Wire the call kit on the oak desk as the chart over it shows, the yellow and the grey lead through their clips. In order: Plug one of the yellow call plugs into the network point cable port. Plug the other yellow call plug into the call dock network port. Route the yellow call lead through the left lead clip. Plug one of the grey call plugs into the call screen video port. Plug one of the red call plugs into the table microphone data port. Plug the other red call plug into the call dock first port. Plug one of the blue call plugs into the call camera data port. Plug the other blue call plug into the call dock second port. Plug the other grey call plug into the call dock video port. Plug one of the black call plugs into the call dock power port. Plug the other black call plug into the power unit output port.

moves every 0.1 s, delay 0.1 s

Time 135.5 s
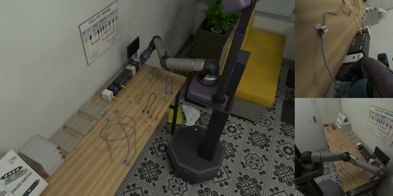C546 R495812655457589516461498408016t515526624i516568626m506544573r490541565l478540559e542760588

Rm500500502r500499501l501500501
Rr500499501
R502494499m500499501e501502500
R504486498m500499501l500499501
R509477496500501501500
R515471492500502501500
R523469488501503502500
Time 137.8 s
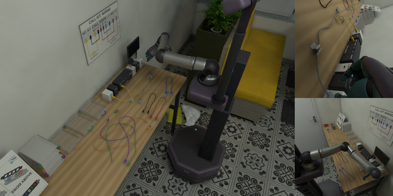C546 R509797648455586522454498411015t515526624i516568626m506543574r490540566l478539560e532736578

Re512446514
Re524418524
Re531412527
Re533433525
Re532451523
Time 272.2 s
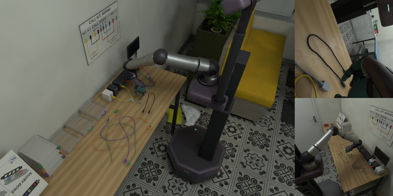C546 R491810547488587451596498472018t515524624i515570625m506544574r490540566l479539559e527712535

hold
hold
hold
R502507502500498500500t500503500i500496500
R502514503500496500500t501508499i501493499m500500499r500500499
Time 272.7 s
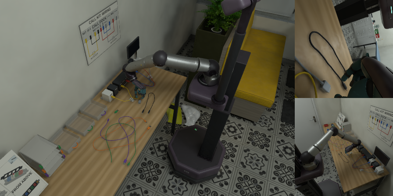C546 R491811546489587451597498475017t515524624i515569625m506544574r490540566l479539559e527713535

R502519504500495500500t500503500i500497500m499500500r500499500
R502519503500496501500t501510498i501491498m500500499r500500499
R502517503500497501500t499499500i499501500m500500501r500500501
R502515502t499497501i499502501
R502514501500499500500t499495501i499505501
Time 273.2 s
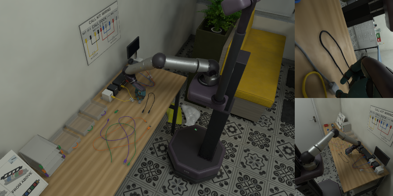C546 R491819547492587451598498480009t515530624i516564625m506544574r490540566l479539559e525719536

R502513500
R501509500
hold
hold
hold
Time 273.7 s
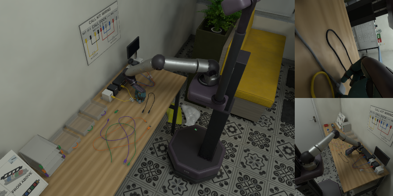C546 R491822547492587451598498481012t514528624i515566625m506544575r490540566l479539559e525721536

Rt502504500i500496500
hold
Rt501504500
Rt501505500i500495500
Ri501495500
Rt501501500i500499500
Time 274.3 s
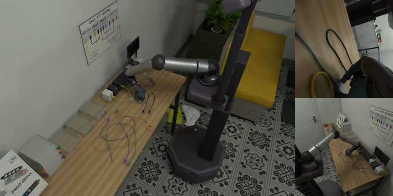C546 R492822547492587450598498481008t513531625i515563626m506544575r490540566l479539559e525722537

Rt502505498i501494498m500500499r500500499
Rt503510497i502490497m500500497r500500497l500500498
Rt502513496i502487495
Ri502487496m500500497r500500497l501500497
Rm500500497r500500497
Rt502512497m500500497r500500497l501501497
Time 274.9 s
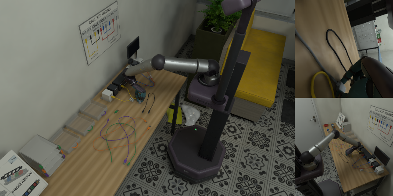C546 R492822547492587450598498481006t514532624i515562625m506544571r490540563l479539557e525722537

Rm500500497r500500497
hold
Rm500500497r500500497l500500498
R502500500t502514496i502485495m500500497l500500498
R507493499t503519494i504480493m500500497r500501498
R512485500500502500500t503520493i504479492m500500497l500501499
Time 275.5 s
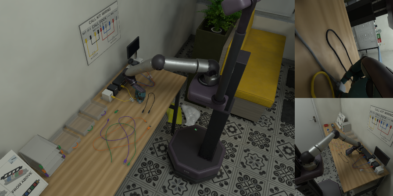C546 R492822547492587450598498481006t514532624i515562625m507544566r491540558l479540552e525721536

R515479505500508500500t503518494i503482494r499501499
R516479513500516500500t502511497i500489496m500501498r499501499l500501499
R514482520500521500500t502509498i500491497
R512486523500525500500r500501499l500501499
R511488524500525500500r500501499
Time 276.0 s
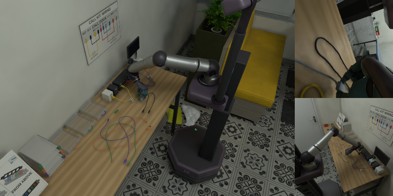C546 R496815551484587453594498465007t514532624i516562625m507545563r490541557l479541551e527712538

R511489524500526500500
R510490524500526500500
R510490524500526500500
R508491524500526500500
R506491525500526500500
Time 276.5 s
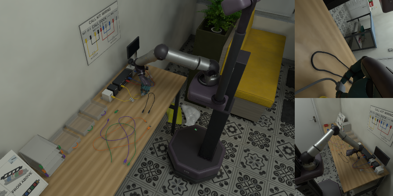C546 R499811560469587461576498435007t514532624i516562625m507545563r490542556l478542551e529705545

R504493526500526500500
R502494527500526500500
R500495527500526501500
R498496527500526501500
R496496527500526501500
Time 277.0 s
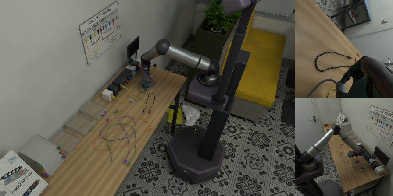C546 R499809571457587474548498413007t514532624i516562625m507545563r490542556l478542551e532701552

R495496527500526500500
R494497527500526500500
R494497527500526500500
R494498527500526500500
R493497527500526501500
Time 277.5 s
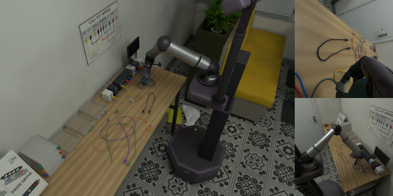C546 R496808582451587491515498401007t514532624i516562625m507545563r490542556l478542551e534698557

R492498528500526501500
R491498529500526501500
R488499531500526500500
R484500533500526500500
R478502534500523500500
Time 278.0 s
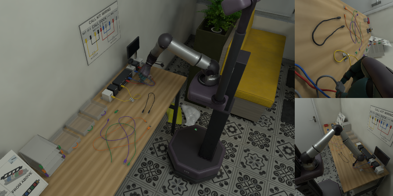C546 R492808594451587508480498402007t515532624i516562625m507545563r490542556l478542551e535697561

R474504533500520500500e496512507
R472506531501516500500t500510497r500501500e494516507
R473507528501513500500t500512496i501489497e494518507
R477508522t501515495i502487496
R481507516500505501500t501516495i503484495
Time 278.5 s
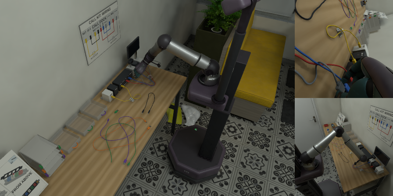C546 R482810607455587520456498410007t514532624i515562625m507545563r490543556l478542551e533703564

R488505508t501513496i503486495
R494503504t500508498i501490497
hold
hold
Rt500510497
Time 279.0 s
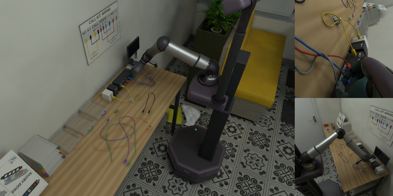C546 R478812610455587521454498411007t514532624i515562625m507545563r490543556l478542551e533705566

R501499500
R501499500501500501500
R501499501502500504500
R500500501504500507500
R499500502504500508500
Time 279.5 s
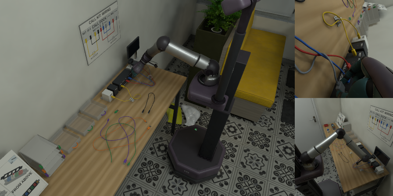C546 R477812610453586522454498411007t514532624i515562625m507545563r490543556l478542551e533705566

R498500502503499506500
R497500503502499504500
R496500503
R497500503
R498499502
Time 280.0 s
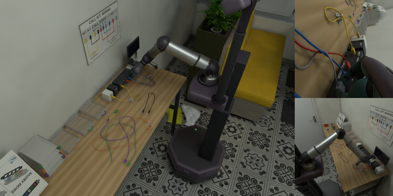C546 R476812611448582525455498411007t514532624i515562625m507545563r490543556l478542551e533706567

Rt500511497i502488497
Rt500514496i502486496
Rt500516495i503484495
Rt500518494i503482493
R499499501t501523491i504476490
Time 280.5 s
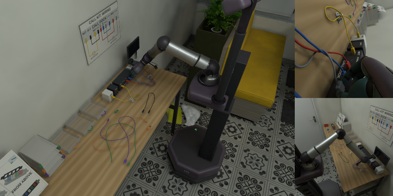C546 R476812611447581525455498411006t515533624i516562626m507545563r490543556l478542551e533706567

R497499502501499500500t502530487i505470486
R496499503503497499500i506470486
R494499504504495499500
R492499504504495499500
R491499505503495499500
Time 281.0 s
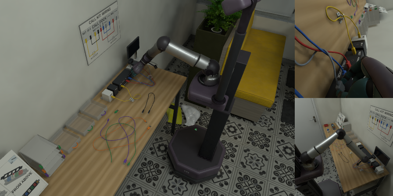C546 R475812612448581525458500409005t515533624i515561625m507545563r490543556l478542551e533707567

R491499505503496499500
R492499505
hold
R495499503501499500500
hold
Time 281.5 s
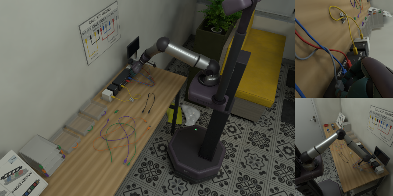C546 R474812612448582525462504408005t517533624i515562625m507545563r490543556l478542551e532708566

Rt498530486i506469485
hold
R496500503
R498499502500501501500
R500499501499503502500
R501499500498504502500
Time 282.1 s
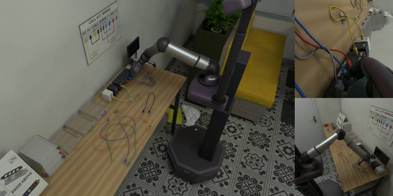C546 R474812612448582525462504408005t517534624i516562625m507545563r490543556l478542551e532708566

R502499499498504502500
R502499499t498529487
hold
hold
hold
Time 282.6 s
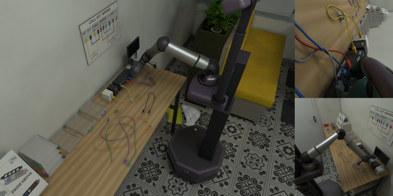C546 R474812612448581525458501409005t515533624i516562625m507545563r490543556l478542551e533707567

Rt499523491i504476490
Rt499508498i501491498
Rt500499500i500501500
Rt500497500i500503500
Rt500495500i500505500
Rt500494500i500505500m500499505r500499502l500498504
Ri499503500m500499506r500498506l500499503
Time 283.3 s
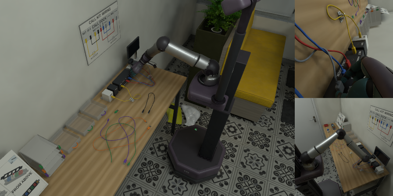C546 R474812612448581525458501409012t515529624i516566626m507545563r490543556l478542551e533707566

Rt500498500m500500506r500499504l501498506
Rm500500503l501499504
Rm500500502r500500502l500500503
Rm500500502l500500502
Rr500500502l500500502
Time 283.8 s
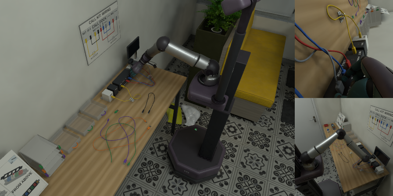C546 R474812612448581525458501409016t515526624i515568626m507544571r490541563l478539559e533707566

Rm499500502r500500502
Rm499500502r500500502
Rm500500502r500500502
R502498500t500503500i500496500m500500503r500499502
R505489499t501507499i501491498m500500501r500499501
R509479497t500503500i500497500m500500501r500499501
R517470492498501499500t500510498i501490497m500500499r500500499
R525466486497502497500t501517495i503483494m500500497r500500497l500500497
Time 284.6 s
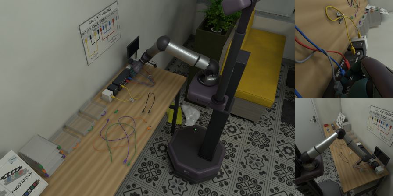C546 R475808612448581525458501409008t515530624i515563625m506544574r490540566l478539559e534702565

R533467476495499494500t500498501i500503501m500500501r500500501l500500501
R536471466495495493500r500500501
R531481458495488494500t499489503m500500502l500500502
R522490454497482496500
R514498454498477498500i499501500l501500500
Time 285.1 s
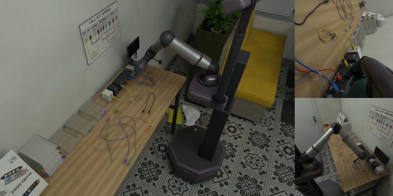C546 R487798600452586518463499407009t515530624i516564626m506544574r490540566l478539560e538690558

R509501454499475499500
R508502456500474499500e495503484
R508502456500474500500
R508502457500474500500
R508502457500474500500
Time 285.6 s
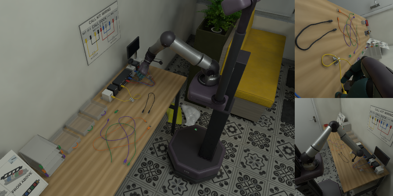C546 R491798582450586501496499400011t515529625i515565626m506544574r490540566l479539560e537690551

R507502458499474500500
R507502458499474500500
R506502458500474500500
R506502458500474499500
R506502458500474499500
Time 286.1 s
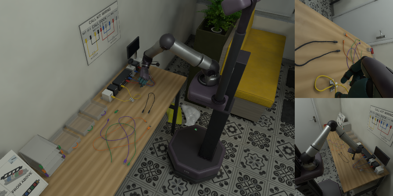C546 R493799564453586483531499405011t515529625i515565626m506544574r490540566l479539560e536690544

R507502458500474499500
R507502457500474500500
R506502456500474500500
R506502456500474500500
R506503456500474500500
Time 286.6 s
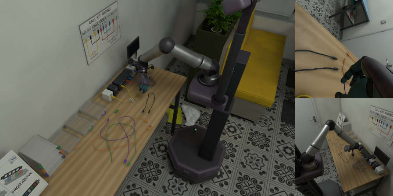C546 R496800547462587468562499421011t515529625i515565626m506544574r490540566l479539560e536692535

R506506456500474500500
R506511456499474500500
R505518457499475500500
R504523461500476500500
R503524468500480500500
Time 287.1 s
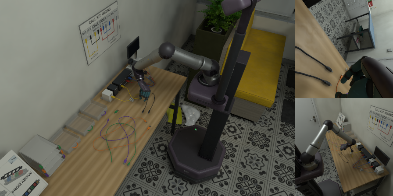C546 R498804529475587457585498448011t515529625i515565626m506544574r490540566l479539560e534696526

R502521477500484500500
R502514486
hold
R501502498
hold
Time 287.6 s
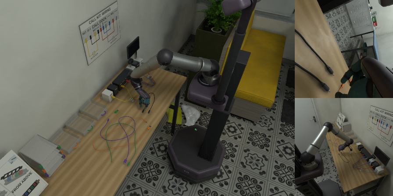C546 R498811521483587453593498463011t515529625i515565626m506544574r490540566l479539560e532701522

hold
R500505503503498499500
R499511506506496498500
R499515507507495497500
R499516506506496498500
R500515504504497499500
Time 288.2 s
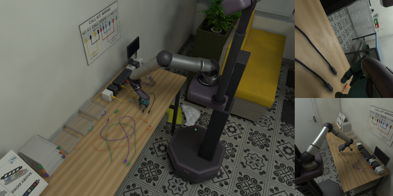C546 R498814523487589457594498466011t515529625i515565626m506544574r490540566l479539560e531705521

R500514503
R501513502
R501512501
R501508500
R501504500
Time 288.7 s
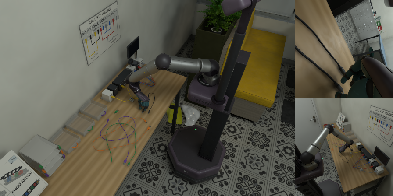C546 R498820524488591459595498468011t515529625i515565626m506544574r490540566l479539560e530710521

hold
hold
hold
R502499498
R502499497
R502501495
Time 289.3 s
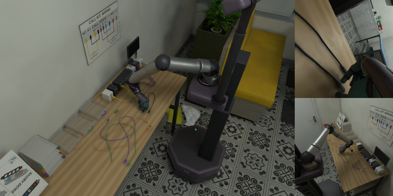C546 R498821523488591459595498468011t515529625i515565626m506544574r490540566l479539560e530710521

R501504496
R501504497
hold
hold
Rt501506500i501494500
hold
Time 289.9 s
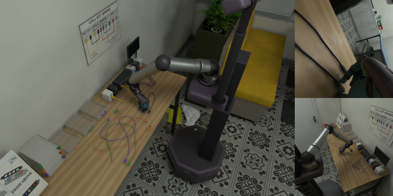C546 R498822522488591459595499468009t514529625i515564626m506544574r490540566l479539560e530710520

Ri501494500
Rt501506500i501492500
Rt501505500
Rt500505500i501491499
Rt500504498i501492497
